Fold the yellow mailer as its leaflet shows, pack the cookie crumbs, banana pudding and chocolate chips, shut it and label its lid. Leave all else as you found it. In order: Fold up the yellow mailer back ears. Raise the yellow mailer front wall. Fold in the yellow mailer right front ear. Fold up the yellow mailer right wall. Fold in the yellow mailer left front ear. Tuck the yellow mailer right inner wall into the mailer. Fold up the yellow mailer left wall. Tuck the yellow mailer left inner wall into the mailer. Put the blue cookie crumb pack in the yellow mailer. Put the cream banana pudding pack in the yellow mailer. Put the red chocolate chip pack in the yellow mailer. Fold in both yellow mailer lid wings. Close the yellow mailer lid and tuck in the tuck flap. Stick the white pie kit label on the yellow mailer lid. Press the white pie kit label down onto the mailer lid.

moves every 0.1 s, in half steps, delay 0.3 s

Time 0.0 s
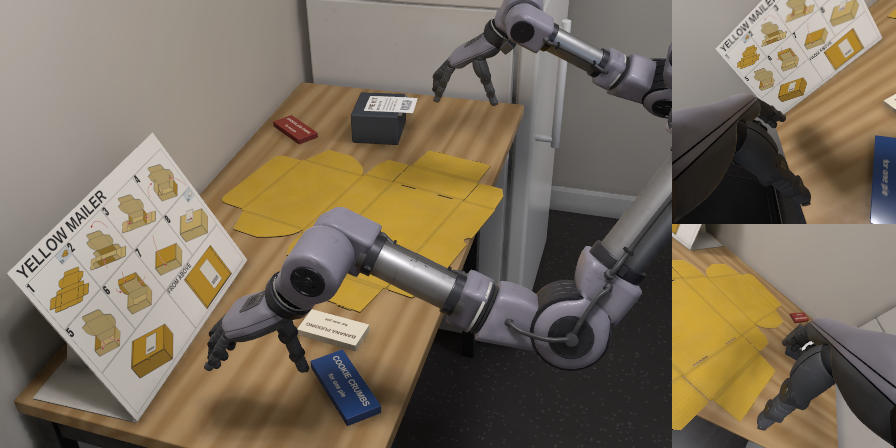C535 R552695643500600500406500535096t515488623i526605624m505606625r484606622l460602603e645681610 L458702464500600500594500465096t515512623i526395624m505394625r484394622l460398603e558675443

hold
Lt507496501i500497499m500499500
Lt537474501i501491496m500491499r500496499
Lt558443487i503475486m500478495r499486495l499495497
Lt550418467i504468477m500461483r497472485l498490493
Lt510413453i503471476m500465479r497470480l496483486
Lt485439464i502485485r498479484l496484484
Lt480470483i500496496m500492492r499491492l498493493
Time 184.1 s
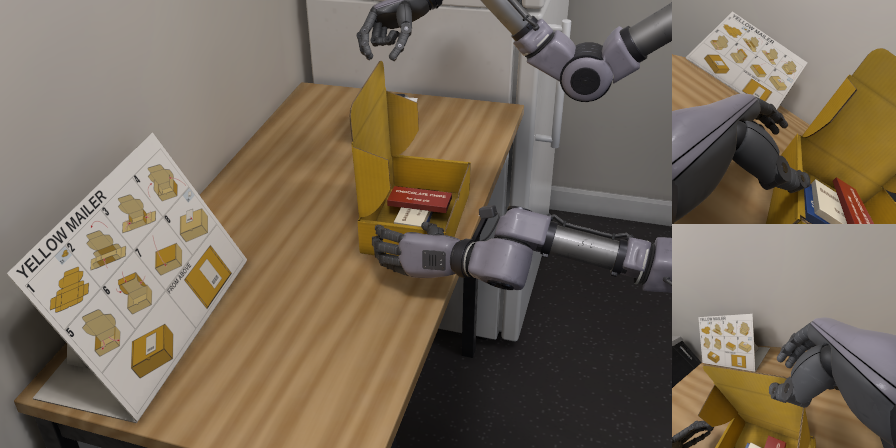C535 R509658623473567431405494531033t515523624i523571626m505570625r489540566l473537559e606672616 L514717556471531590595514526074t521498624i525409625m505410625r485409622l463413610e631703502

Lt487498499
Lt487497499
Lt486497499
Lt486497499
Lt485496499
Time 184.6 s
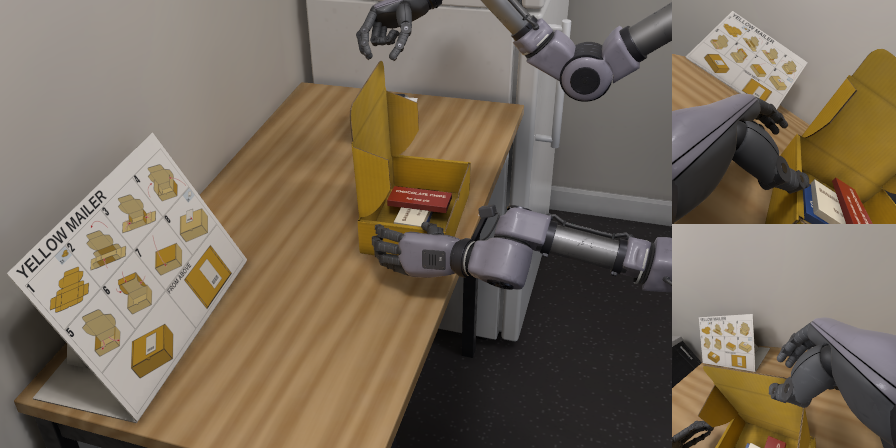C535 R509658623473567431405494531033t515522624i523571626m505571625r489540566l473537559e606672616 L513716556471530591596513527074t518498624i525409625m505410625r485409622l463412609e631703502

Lt485496499
R499506494t500503500i500496500m500497500 Lt484496499
R495514485t500505500i499494500m500495500
R493520479t500505500i499494500m500495500 Lt484495499
R490522478499500498500t500504500i499494500m500495500
R490522478t500504500i499494500m500495500
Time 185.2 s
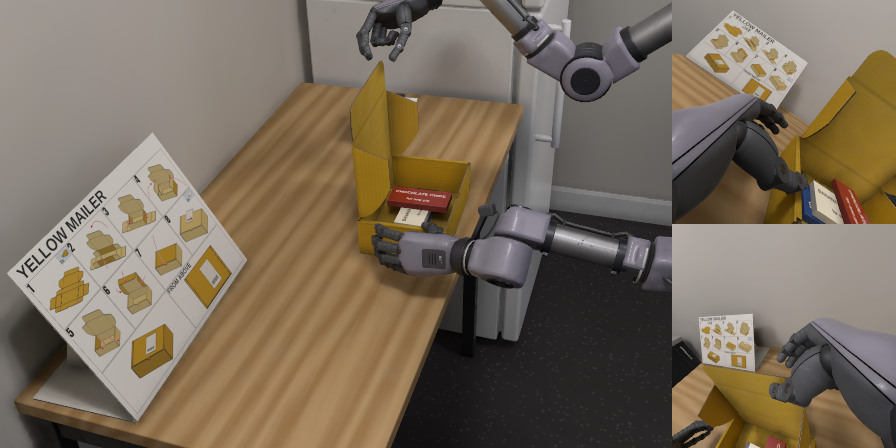C535 R508660621473567431405494531026t515526624i522566626m505568625r489540566l473537559e606673615 L513716556471530591596513527074t517498624i525409625m505410625r485409622l463412609e631703502

R492522477499500498500t500504500i499494500m500495500
R494518483t500504500i499493500m500495500 Lt485494499
R498510490t500504500i499493500m500495500
Rt500504500i499493499m500495500
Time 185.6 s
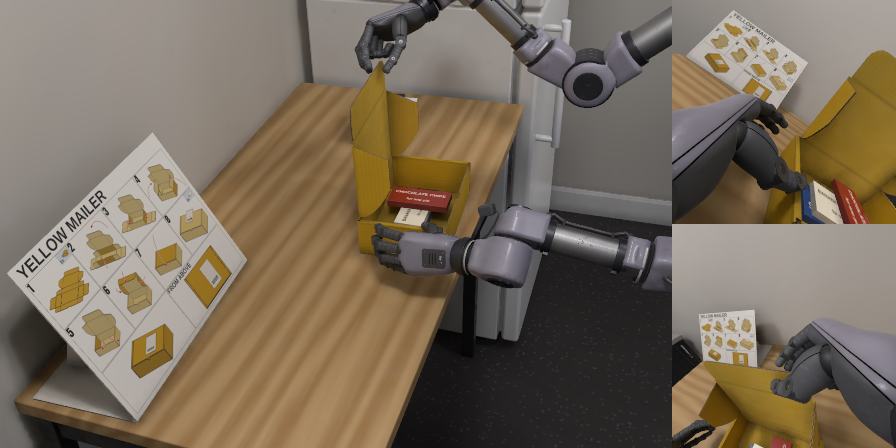C535 R506664617474567430405495531016t515530624i522560626m505562625r489540566l473537559e606674611 L513716556471530591596513527074t517498624i525409625m505410625r485409622l463412609e631703502

R500504496t500505500m500495500
Rt500505500m500495500 Lt485494499
Rt500505500i500499500m500495500
R512504492501500508500t500501500m500499500
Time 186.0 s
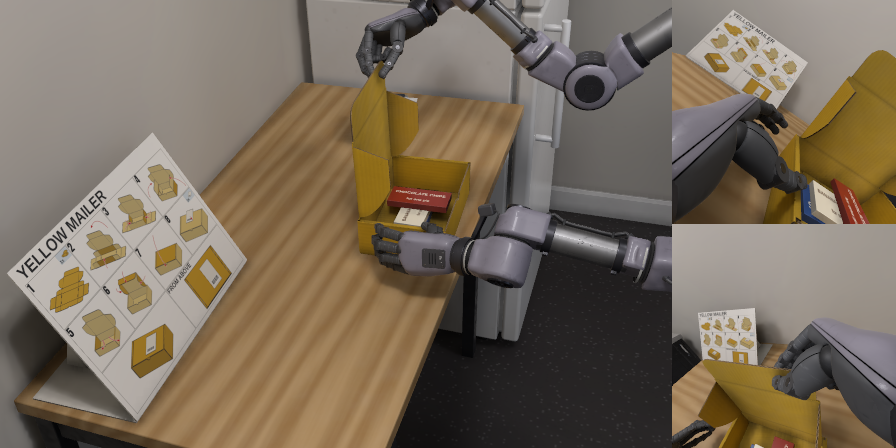C535 R506665616474567431405495531004t515535624i521553626m505556625r489540564l473537559e606674610 L513716556471530591596513527074t517498625i525409625m505410625r485409622l463411609e631703502

R529504487504500523500t501508497i500494498m500497498r500500501
R545508482507500534500t502515494i499490496m500494496r500501498l500500498
R548510480509500540500t502521492i499488495m500492495r500500497
R543512483511498539500t502520492r500500497l500500497 Lt485493498
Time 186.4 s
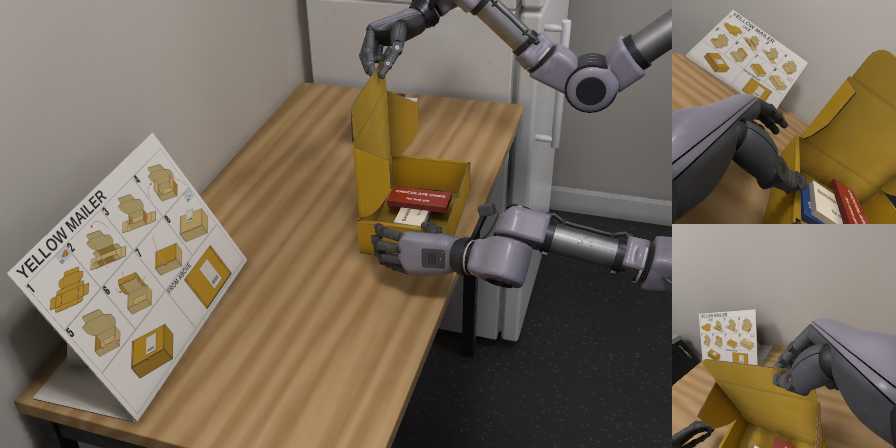C535 R509665615467566433406484531000t515538624i521552626m505552625r489540564l473537559e609678608 L513716556471530591596513527074t517498625i525409625m505410625r485409622l463411609e631703502

R537514485511498539500t502520492i499487495r500500497
R531516486511498539500l500500498
R527520488510500537500i499485494m500493497r500501497l500500498
R524524489510500537500t501518493l500500498
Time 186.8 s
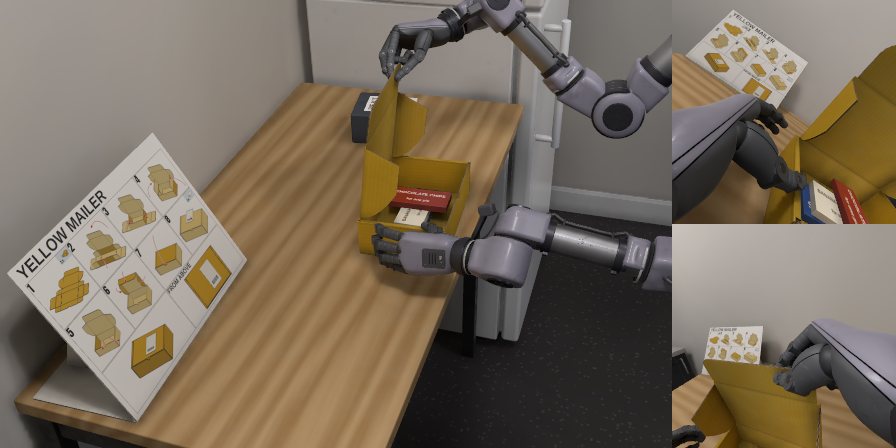C535 R516666613451561437413459528000t516540624i521553626m505551624r489541561l473538556e622689602 L513716556471530591596513527074t517498624i525409625m505410625r485409622l463411609e631703502

R524528489513500538500 Lt486493499
R522534490513500538500t500517493i499483493r500501498l500501498
R519538489515500537500
R517542490514502535500t500517493i499484494m500492496r500501498l500501498
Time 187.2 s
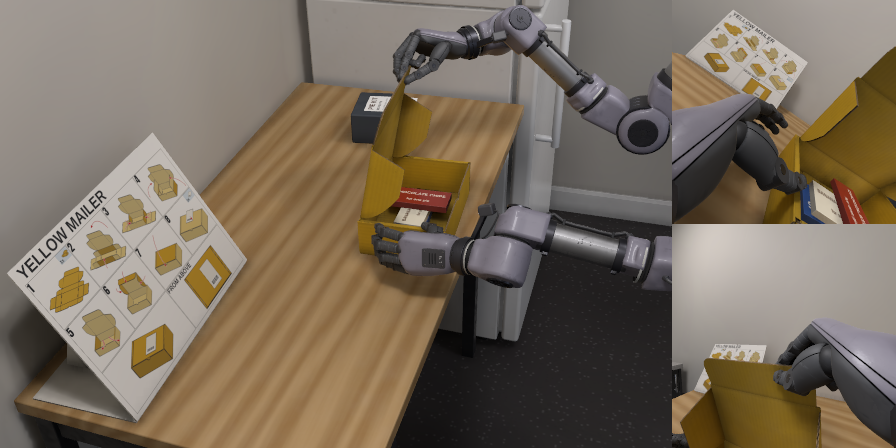C535 R521668611434548442431432523000t517542623i521555627m505552625r488542558l473538554e633695600 L513716556471530591596513527074t517498624i525409625m505410625r485409622l463411609e631703502

R515546489515502533500
R511546491515504533500 Lt486492499
R507540492512504532500m500489494l500501499
R506536493511504530500
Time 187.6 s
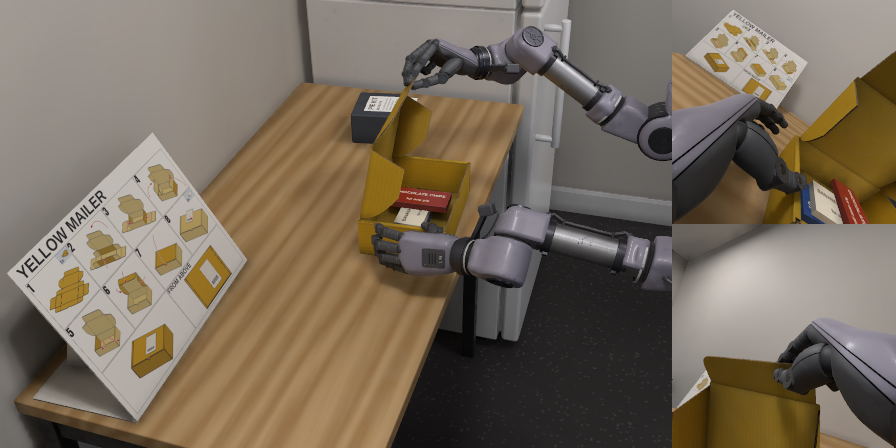C535 R524672610423536447449416517000t517543623i521556627m505554626r488543556l473539552e644699601 L513716556471530591596513527074t517498624i525409625m505410625r485409622l463411609e631703502

R504534494511502528500t502517492i499486494m500488494
R502532495512502527500
R502532495511504528500t503518492i499488495l500501500
R504534498511506528500 Lt486500499
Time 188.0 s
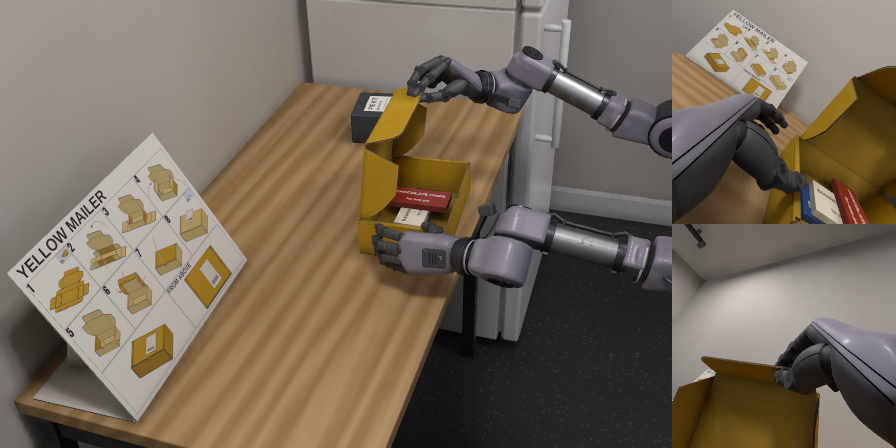C535 R525677609415522452470405510000t516542623i521554626m505555626r488543555l472540551e649701608 L514716556471530591596513527070t517494624i525409625m505410625r485409622l463411609e631703502

R500538500511508530500 Lt486501499
R496532502509510525500 Lt486503499
Lt485505498
R503512501501502502500 Lt485505498
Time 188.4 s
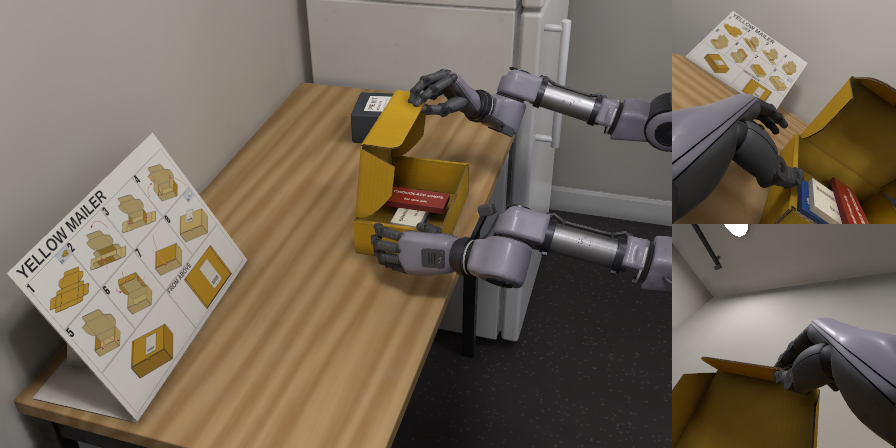C535 R525682609410507457491400503000t516541623i521553626m505556626r488543555l472540551e647699613 L513716556470530591595513527066t516490625i525409625m505410625r485409622l463411609e631703502

Lt485506498
Rt505519492i499489496m500485493 Lt485507497
Lt485508497
R504516500503502501500t502510496i500495498m500492497 Lt485509497
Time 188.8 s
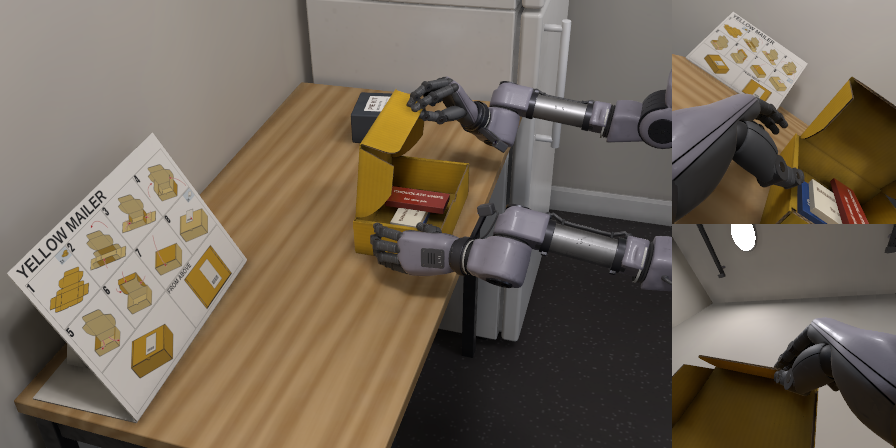C535 R524683609408502460498400501000t515541623i521553626m505557626r488543555l472540551e646699613 L513716556470530591595514527068t516492625i525409625m505410625r485409622l463411609e631703502

R508530499504504509500t499500500i500500499m500499500 Lt485509497
R508538499503506512500i500501500m500501500 Lt485510497
R506540499501504508500t500499500 Lt485511497
R510528498500500496500i500500499 Lt485511497
R519512494495494480500t501499500i500499499m500496498 Lt485512497
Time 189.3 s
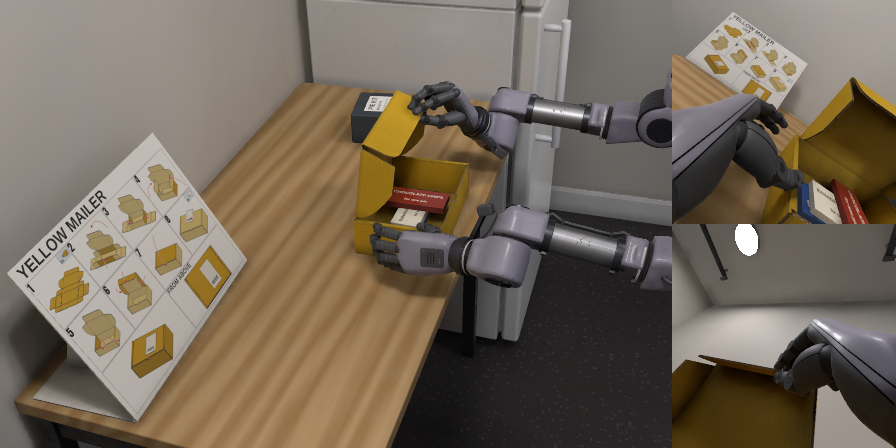C535 R525688609407496462505400499004t514540624i521556627m505562628r488543555l472540551e645698614 L513716556470530590595514527069t515493624i525409625m505410625r485409622l463411609e631703502

R529492491490490469500t501495500i500503499m500498497r500500501
R531472490488490464500t501490500i501510499m500499496r500498505l500499504 Lt485512497
R527456492487490462500t500487500i501512499m500503495r500499505
R524448494485492463500t500487500i501512500m500506496r500499505l500499504 Lt485513496
